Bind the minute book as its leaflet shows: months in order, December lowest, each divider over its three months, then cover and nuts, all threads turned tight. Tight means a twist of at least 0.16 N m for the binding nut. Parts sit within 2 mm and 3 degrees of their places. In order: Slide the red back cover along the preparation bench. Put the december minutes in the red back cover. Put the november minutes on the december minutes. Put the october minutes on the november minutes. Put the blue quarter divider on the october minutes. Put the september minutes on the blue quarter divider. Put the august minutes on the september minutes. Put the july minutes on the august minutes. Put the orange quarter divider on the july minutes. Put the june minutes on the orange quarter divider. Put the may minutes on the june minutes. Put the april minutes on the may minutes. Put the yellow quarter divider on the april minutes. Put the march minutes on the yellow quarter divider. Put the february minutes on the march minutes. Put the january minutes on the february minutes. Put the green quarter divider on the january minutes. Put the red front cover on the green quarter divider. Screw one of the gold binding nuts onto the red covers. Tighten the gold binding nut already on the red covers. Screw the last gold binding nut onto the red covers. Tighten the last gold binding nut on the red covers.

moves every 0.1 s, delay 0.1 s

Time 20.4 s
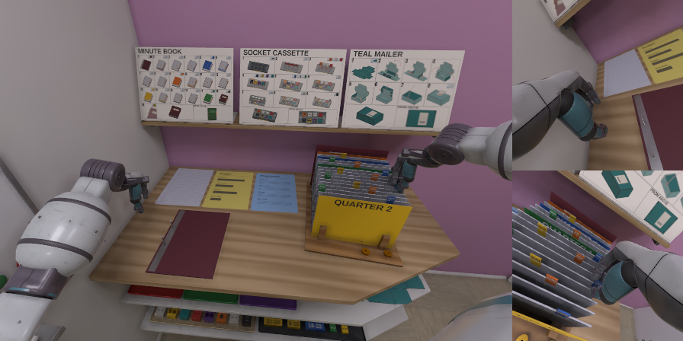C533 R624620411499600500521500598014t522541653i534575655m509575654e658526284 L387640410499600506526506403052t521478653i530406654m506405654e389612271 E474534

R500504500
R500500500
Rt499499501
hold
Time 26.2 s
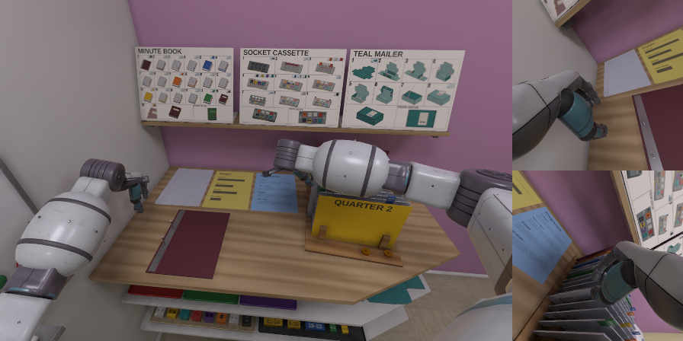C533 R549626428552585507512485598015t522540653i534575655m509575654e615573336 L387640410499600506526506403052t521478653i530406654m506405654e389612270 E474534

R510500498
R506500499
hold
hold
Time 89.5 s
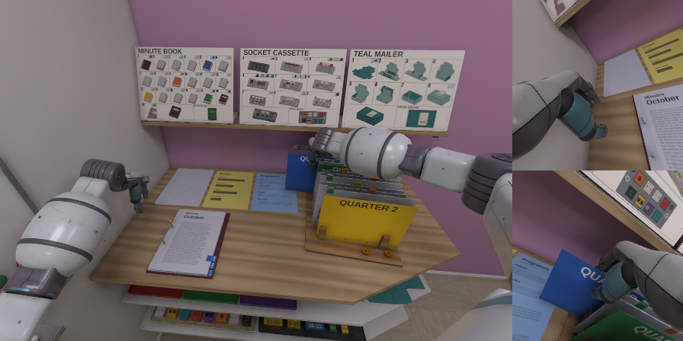C533 R559632469505597525520474594010t521543654i534574655m509573655e618564337 L387640410499600506526506403052t521478653i530406654m506405654e389612270 E474534

Rt500506500i500495500m500495500
Rt500506500i500494500m500495500
Ri500494500m500495500
Rt501505498i500498499m499498499
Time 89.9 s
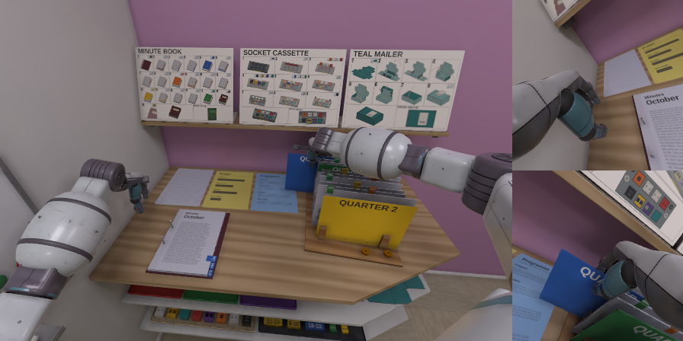C533 R559632469505597525520474594000t521548654i534568655m510568655e618564337 L387640410499600506526506403052t521478653i530406654m506405654e389612271 E474534

Rt502514494i498495497m499494496
Rt503523490i498491495m498491494
Rt503525490i497489495m499489494
Rt503523491
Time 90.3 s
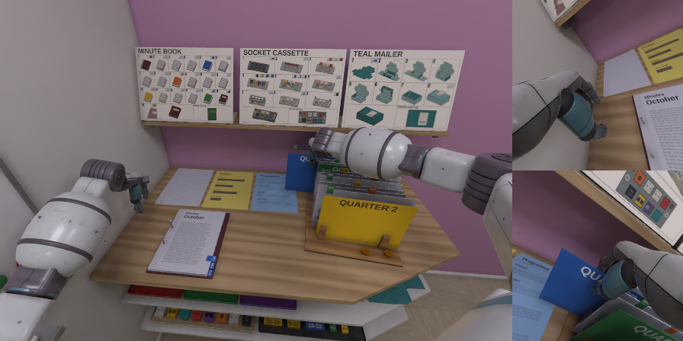C533 R559632469505597525520475595000t521550653i533567654m509567654e618564337 L387640410499600506526506403052t521478653i530406654m506405654e389612270 E474534

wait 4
R500499500
hold
hold
hold
R490497501
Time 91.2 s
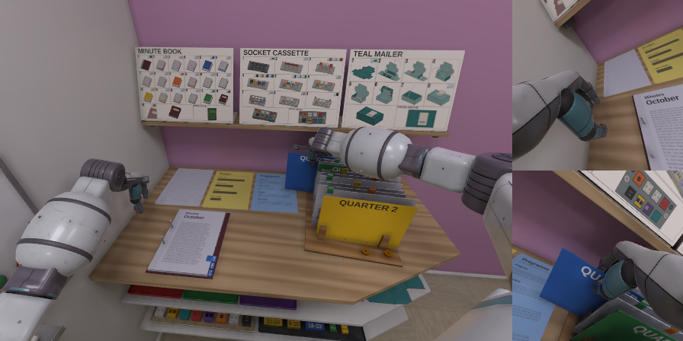C533 R559632469505597525520475595000t521550653i533568654m509567654e618564337 L387640410499600506526506403052t521478653i530406654m506405654e389612270 E474534

R478495503
R461494506501499500500e478502515
R450496509e469504519
R440497511500499499500e460506523
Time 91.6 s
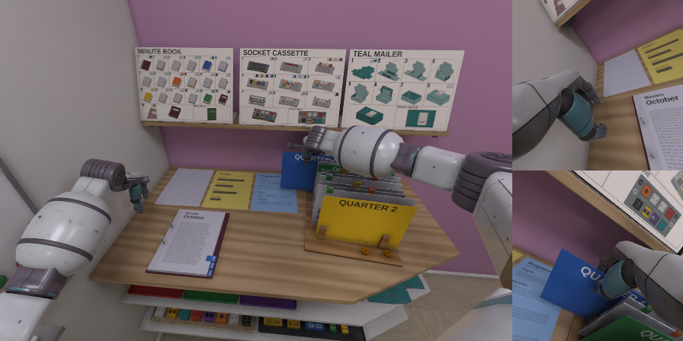C533 R548630471504597526520474595000t521550653i533567654m509567654e609565343 L387640411499600505526506403052t521478653i530406654m506405654e389612271 E474534

R437500510e456508523
R435500510500499500500e453509522
R436498510e452507519
R439496503501499501500e456504515
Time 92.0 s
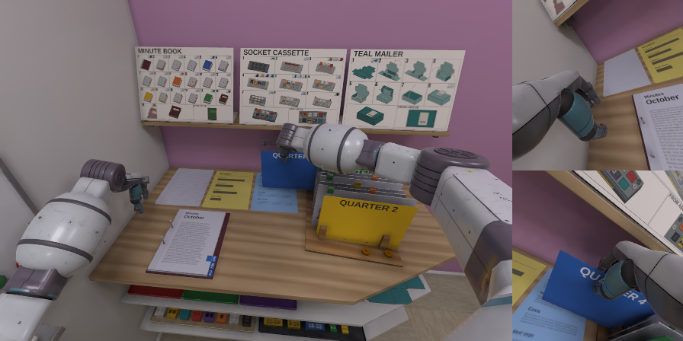C533 R519630475504597525518475595000t521551653i533567654m509567654e590568352 L387640410498600506526506403052t521478653i530406654m506405654e389612270 E474534

R445495493500500501500e465503511
R454489480497502504500e480500507
R462482468494505507500e492498504
R472474460491509511500e502494501
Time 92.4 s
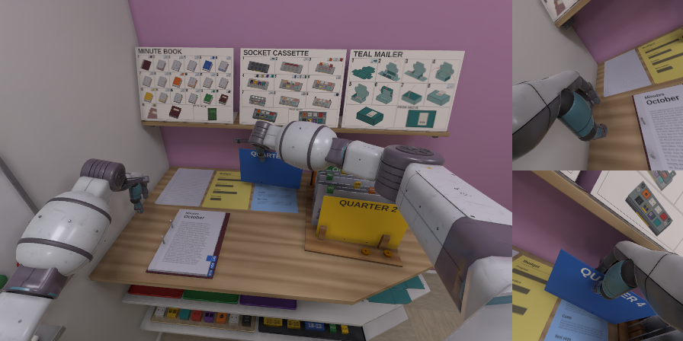C533 R498626468500598521523480595000t521550653i533567654m509567654e580568355 L387641410499600505526505403052t521478653i530406654m506405654e389612270 E474534

R477470456488511515500e506493499
R481472457486513517500e507495499
R483479461484514518500e505498499
R484491468483514518500
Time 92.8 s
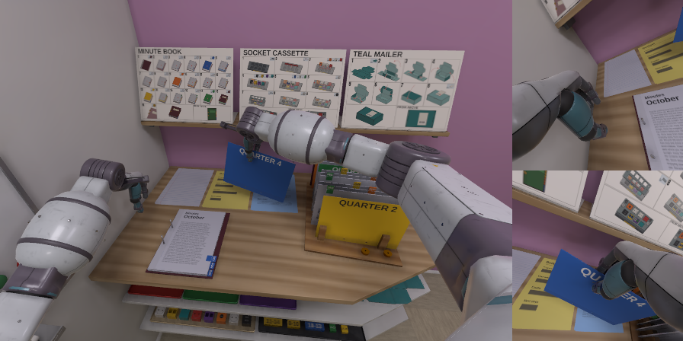C533 R489616452482598508539500592000t521550653i533567654m509567654e583567355 L387640411499600506526506403052t521478653i530406654m506405654e389613271 E474534

R485497475484514519500
R487504477484513519500
R488506478484513518500
R489507479484514518500
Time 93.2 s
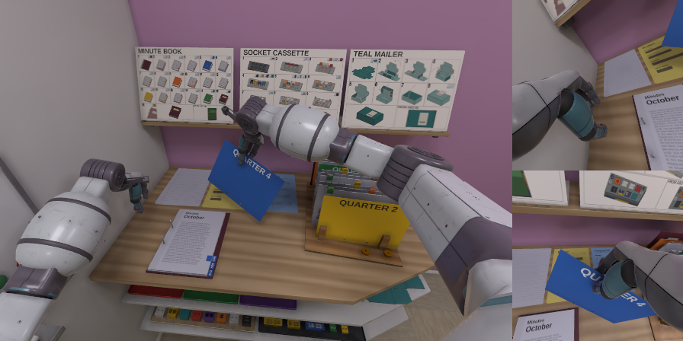C533 R481616440456589493552532579000t521550653i533567654m509567654e584572353 L387641410499600505526506403052t521478653i530406654m506405654e389612270 E474534

R488508479484514519500t503522491i499490496m498489494e507513494
R488511478485514519500
R487514478485514519500
R487519478485513519500
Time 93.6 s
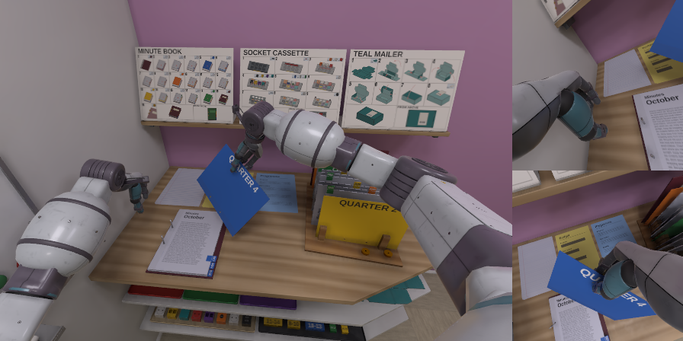C533 R475619430432572487554561558000t521550653i534567654m508567654e587579350 L387640410499600505526506403052t521478653i530406654m506405654e389612270 E474534

R488524478484513519500
R488529478484514519500
R487533477485514519500e513528482
R487535477485514519500
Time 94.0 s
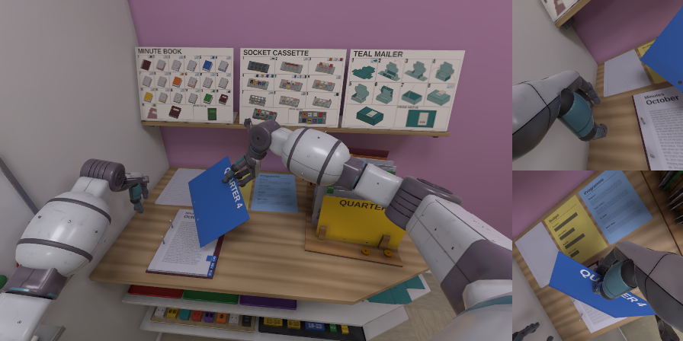C533 R468628421413548490543584531000t521550653i534567654m508567654e591590343 L387640410499600506526506403052t521478653i530406654m506405654e389612270 E474534

R487534477485514519500
R487533477485513519500
R487532477486513518500
R489527481489511515500
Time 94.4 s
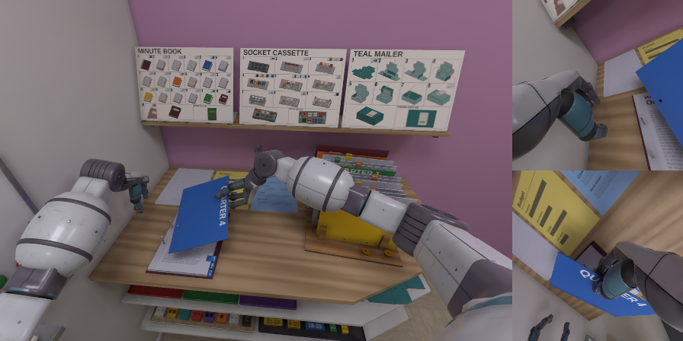C533 R461643411402520502520598502000t521550653i534567654m508567654e595603334 L387640410499600506526506403052t521478653i530406654m506405654e389612270 E474534

R491521485491509512500
R495511492495505507500
R499505496
hold
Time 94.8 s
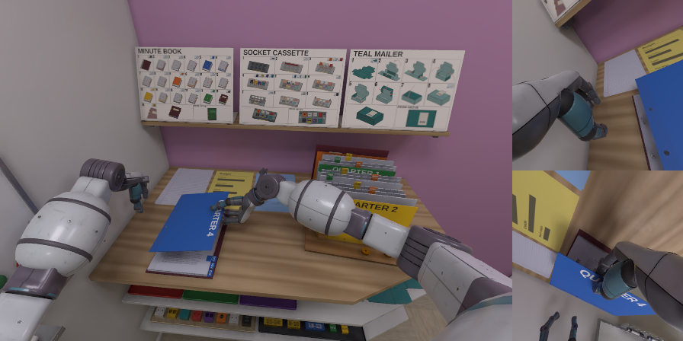C533 R458648407401510509509599493000t521550653i534567654m508567654e596609329 L387640410499600506526506403052t521478653i530406654m506405654e389612270 E474534

R501501500
hold
hold
R496504500500500501500
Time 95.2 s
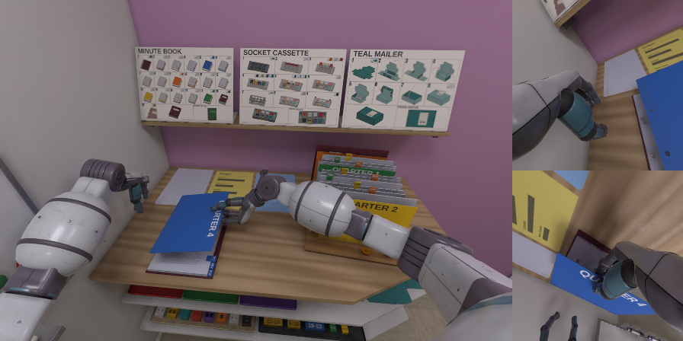C533 R458648407401510509509599493000t521550653i534567654m508567654e596609329 L387640410499600505526506403052t521478653i530406654m506405654e389612270 E474534

R491510499
R488515498501501501500
R488515499502501501500
R489514499502501501500
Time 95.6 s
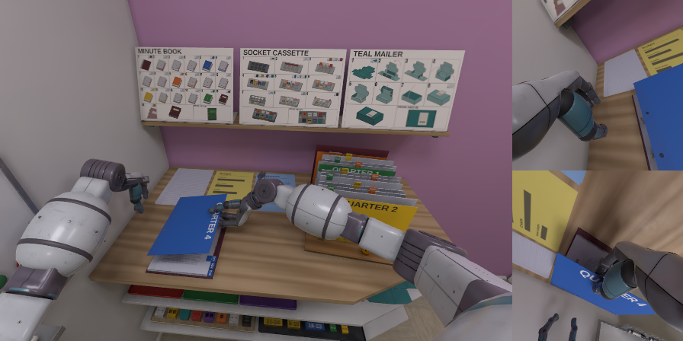C533 R454653407401508510508600495000t521550653i534567654m508567654e592613328 L387640410499600505526506403052t521478653i530406654m506405654e389612270 E474534

R491511499e493504500
R494506499
hold
R500501500
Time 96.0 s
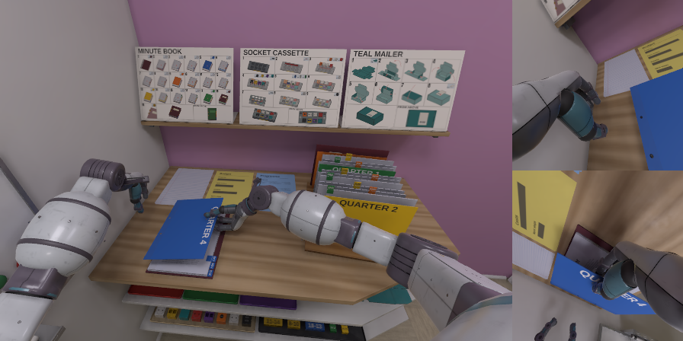C533 R451656406401508510507600496000t521550653i534567654m508567654e590614329 L387640410499600506526506403052t521478653i530406654m506405654e389612271 E474534

hold
hold
R501501500
R501503500501500500500
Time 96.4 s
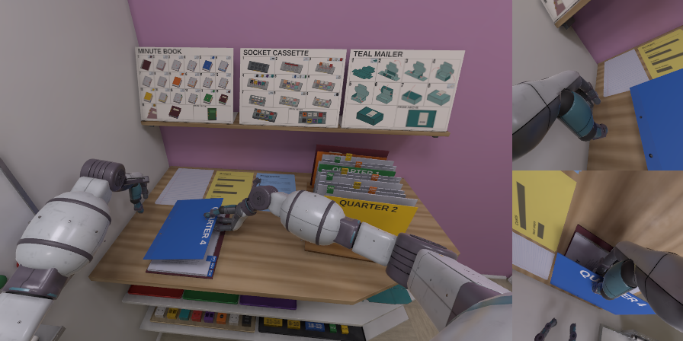C533 R451656407401508510508600496000t521550653i534567654m508567654e590614328 L387640410499600505526506403052t521478653i530406654m506405654e389612270 E474534

R501506500
R500507500
R500507500500501499500
R500507500500501498500
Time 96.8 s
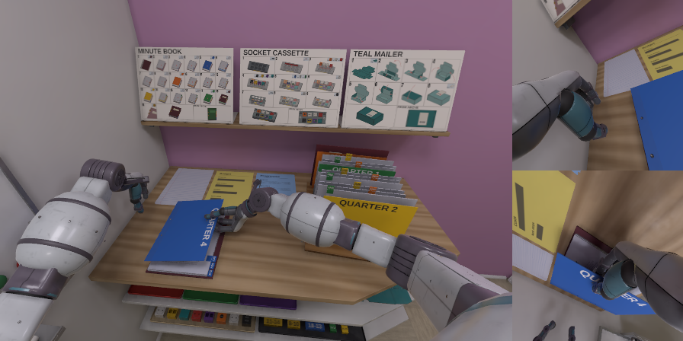C533 R451659407401508511508600497000t521550653i534567654m508567654e590615328 L387640410499600505526506403052t521478653i530406654m506405654e389612270 E474534

R499505500500500496500
R498504500500500494500t502523491
R498502500499500493500
R498503499499500493500
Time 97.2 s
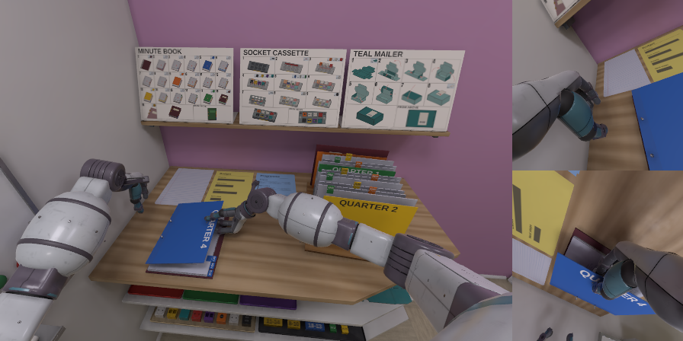C533 R451662406402516511516599496000t520550653i534567654m508567654e588614330 L387640410499600506526506403052t521478653i530406654m506405654e389612271 E474534

R498502501499500493500
R498502500499500494500
R499501500
R499500500500500499500
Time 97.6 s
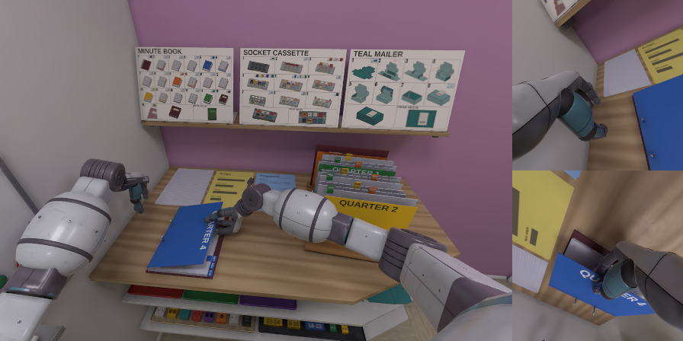C533 R450663407403524511523597495000t520550653i534567654m508567654e586612332 L387640410499600505526506403052t521478653i530406654m506405654e389612270 E474534

hold
hold
R504501499500500496500t501517493i498493497m500492496
R509502498499500491500t500506498i499498499m500497499
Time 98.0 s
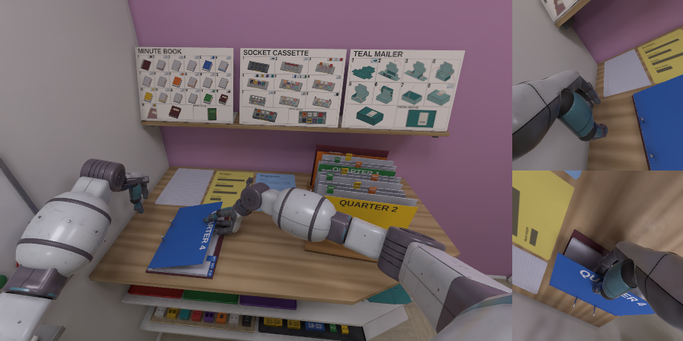C533 R450663407404525511524597495000t520550653i534567654m508567654e586612333 L387640410499600505526506403052t521478653i530406654m506405654e389612270 E474534

R514502498498500487500t500499500i500501500m499500500
R517503498498500486500m499500500
R520503498499500487500t500499500i500501500m500501499
R521503497499499488500i500501500e506486507
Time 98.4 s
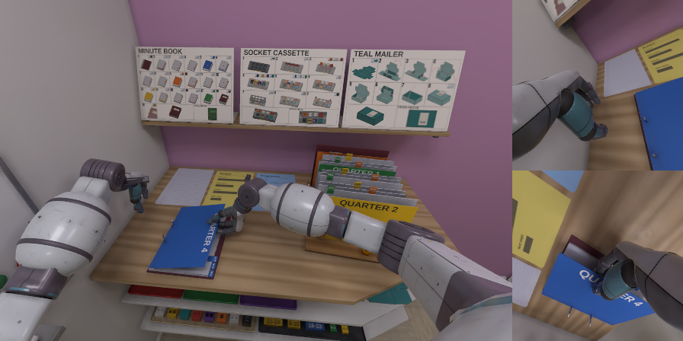C533 R456665406410541510541591494000t520548653i534568654m508569654e586607336 L387640410499600506526506403052t521478653i530406654m506405654e389612271 E474534

R524499498500497491500t500498500i500503500m500503500
R526494498502495492500t501493500i500507500m500506500
R532489502505491491500t501493500i500507500m500507500
R536483506507486490500t501495500i500504500m501503500
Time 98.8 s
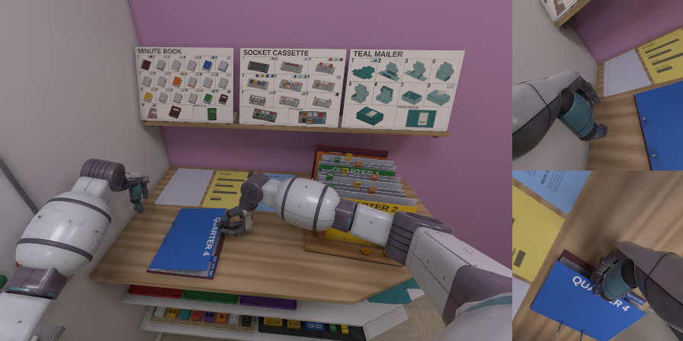C533 R467664405415553507553585498009t520544653i534573654m508573654e592601337 L387640410499600505526506403052t521478653i530406654m506405654e389612270 E474534

R540480513508483488500i500500501
R541478517509481487500
R541477520510480486500i500499500e515471507
R541477521510479486500e514471506
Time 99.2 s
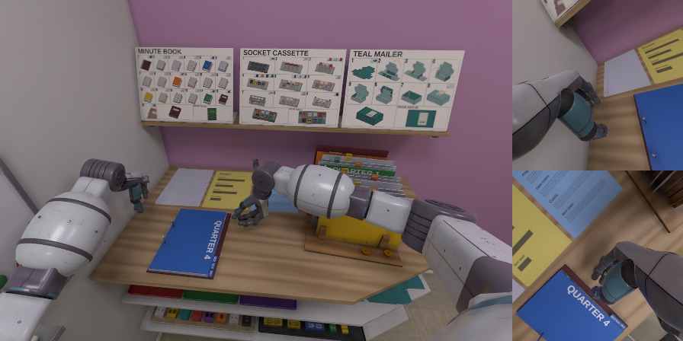C533 R487655411428569493565571527014t521541653i534575655m509575654e600590339 L387640410499600505526506403052t521478653i530406654m506405654e389612270 E474534

R542477521510480485500e514473504
R542477521510480485500e515476502
R541477520510480486500e515478501
R541477520510480486500e516479499
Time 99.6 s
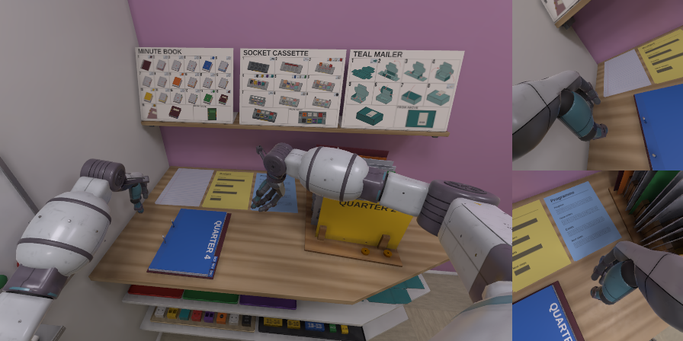C533 R503647418445582486566554552014t521541653i534575654m509575654e606580340 L387641410499600505526506403052t521478653i530406654m506405654e389613271 E474534

R541476521510480486500e517479497
R541477520510480486500e517480495
R542479519510480486500e519481493
R542478519511481486500e520482491
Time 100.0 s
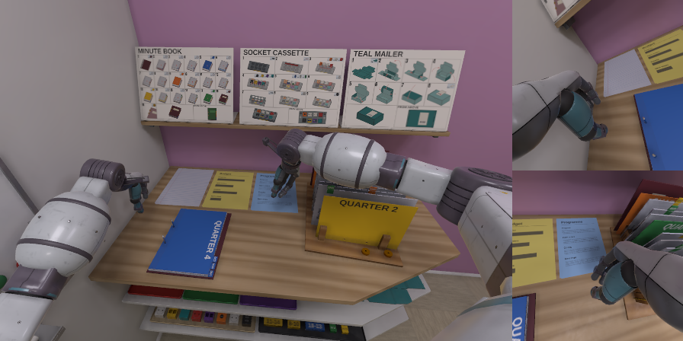C533 R524637428470594486553529580014t521541653i534575654m509575654e614571338 L387640410499600506526506403052t521478653i530406654m506405654e389612270 E474534

R541479518511481486500e520483490
R540478518510481487500
R539481516509482488500
R537486513508485489500
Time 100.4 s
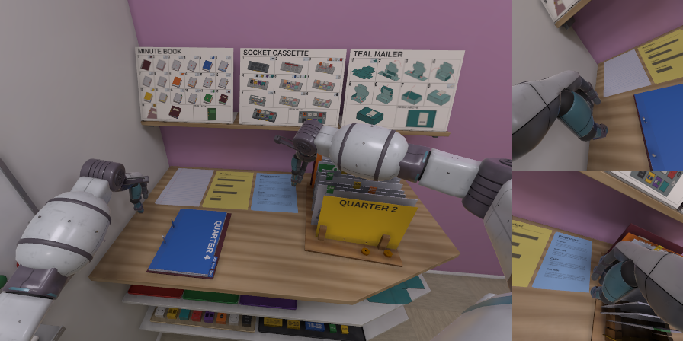C533 R542629436492600494532508594014t521541653i534575654m509575654e622564334 L387640411499600506526506403052t521478653i530406654m506405654e389612271 E474534

R530491508506489492500
R523495504504493496500
R513498502502497498500
hold
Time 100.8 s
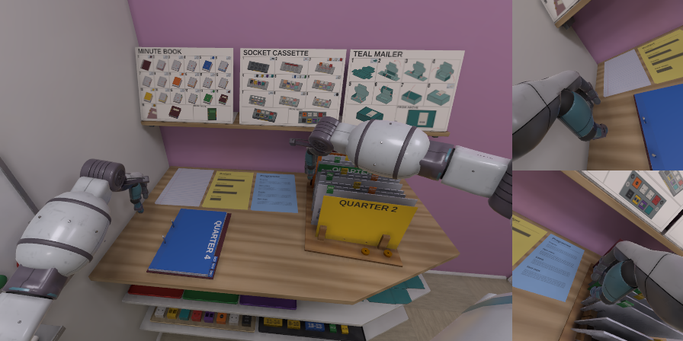C533 R552626438500600500521500598014t521541653i534575654m509575654e628561329 L387640410499600506526506403052t521478653i530406654m506405654e389612271 E474534

hold
hold
hold
R505500498500500501500
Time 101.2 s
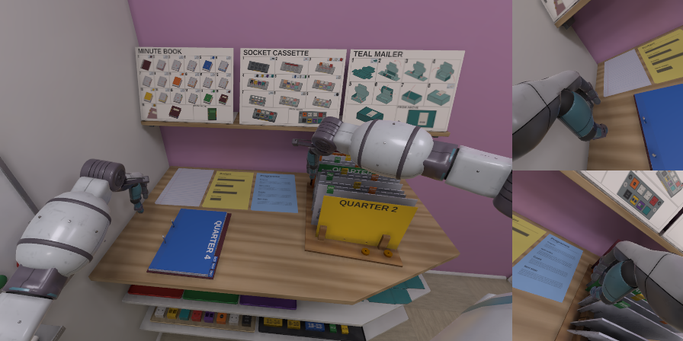C533 R553626438501600500521500598014t521541653i534575654m509575654e628561329 L387640410499600505526506403052t521478653i530406654m506405654e389612270 E474534

R509501497
R513501497
R513500497
R513500497
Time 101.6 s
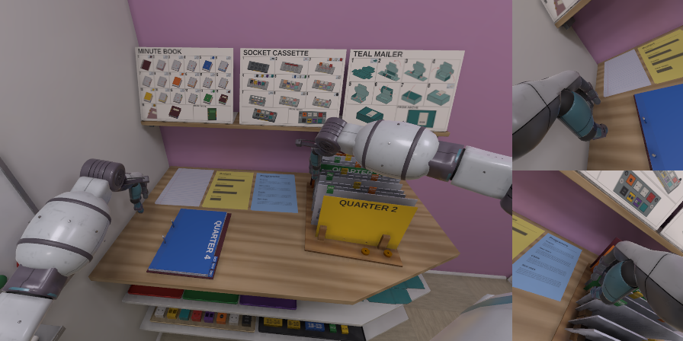C533 R556626438500600500521500598014t521541653i534575654m509575654e631560327 L387640411499600506526506403052t521478653i530406654m506405654e389612271 E474534

R511500497
hold
R503500500
Rm500500501
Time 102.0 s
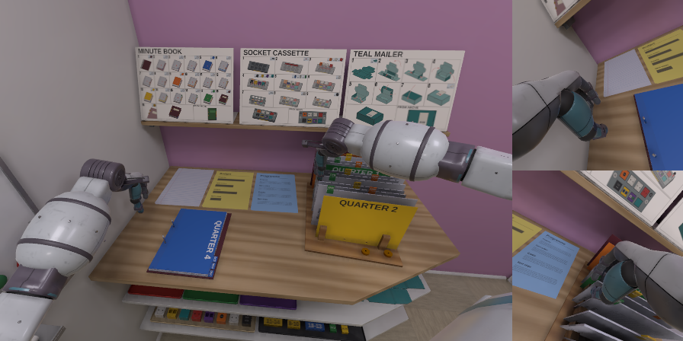C533 R560626437500600500521500598014t522541653i534575654m509575654e633559325 L387640411499600506526506403052t521478653i530406654m506405654e389612271 E474534

hold
hold
Rt500501500i500499500m500498500
Rt500505500i500496500m500494499
hold
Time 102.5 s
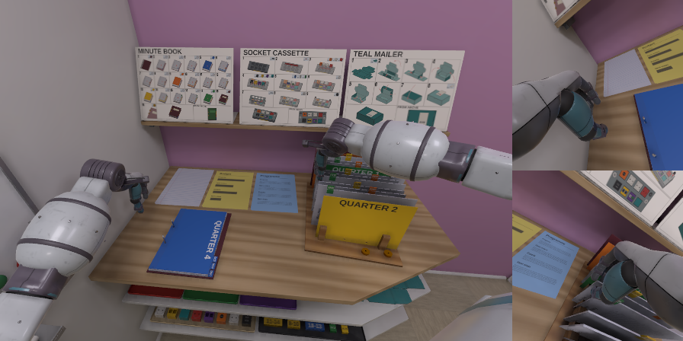C533 R560626437500600500521500598009t522543653i534573654m509572655e633559325 L387640410499600506526506403052t521478653i530406654m506405654e389612271 E474534

Rt500504500i500496500m500494500
Rt499504500i500496500m500495500
Rt499504500i500496500m500495500
Rt499504500i500496500m500499500
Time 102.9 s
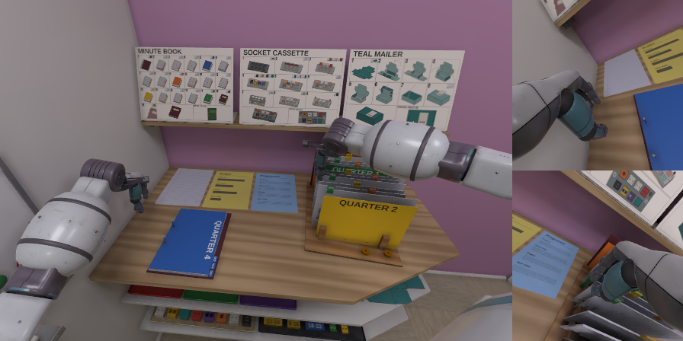C533 R560626437500600500521500598001t522547654i534568654m509568655e633559325 L387640410499600506526506403052t521478653i530406654m506405654e389612271 E474534

Rt500501499i500499500m500498499
Rt501511496i499497498m499494497
Rt502521492i498492496m498489494
Rt503527489i497488495m498486493
hold
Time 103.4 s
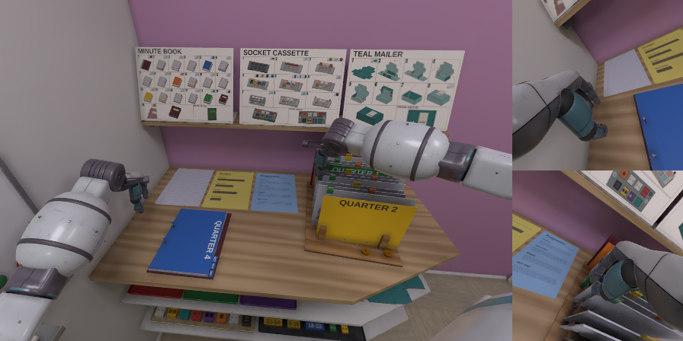C533 R560626437500600500521500598000t521549653i533566654m509567655e633559325 L387640410499600505526506403052t521478653i530406654m506405654e389612270 E474534

Rm499486493
Ri498490496
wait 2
R490499501
R478498504
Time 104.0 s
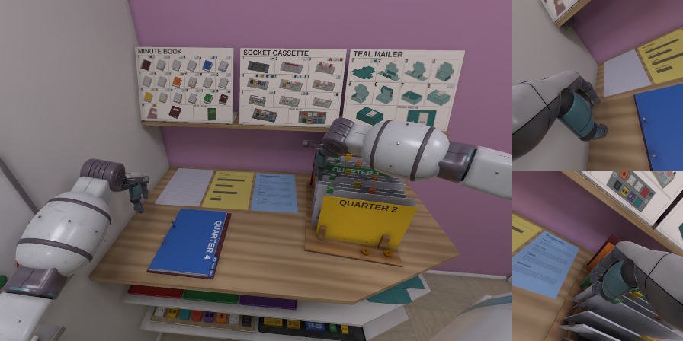C533 R559626437500600500521500598000t521549653i533566654m509567655e632560326 L387640411499600506526506403052t521478653i530406654m506405654e389612271 E474534

R464498507e478507520
R456499509
R452500510
R454500510
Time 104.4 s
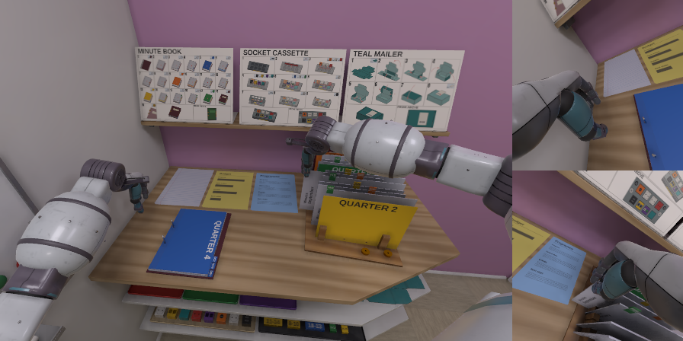C533 R540626441500600500521500598000t521549653i533566654m509567655e622564334 L387640410499600505526506403052t521478653i530406654m506405654e389612270 E474534

R459499508
R466499507
R480499504
hold
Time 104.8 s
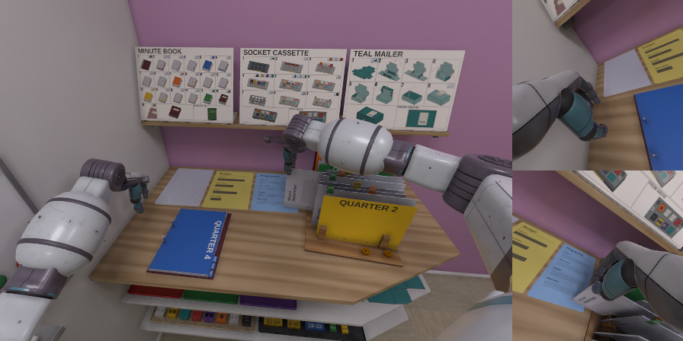C533 R528625443500600500521500598000t521549653i533566654m509567655e611567341 L387640410499600505526506403052t521478653i530406654m506405654e389612270 E474534

hold
R501500499
hold
hold
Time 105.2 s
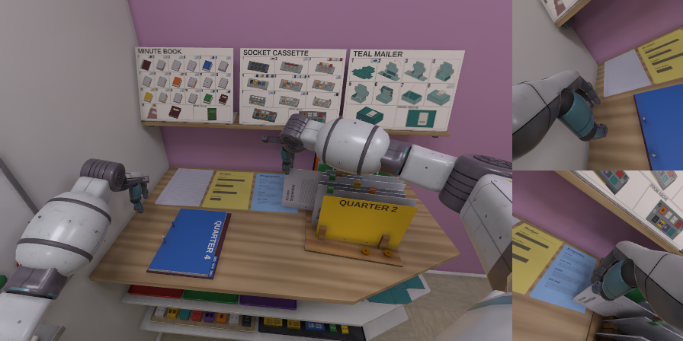C533 R528625443500600500521500598000t521549653i533566654m509567655e611567341 L387640410499600506526506403052t521478653i530406654m506405654e389612271 E474534

hold
R500501499
hold
hold
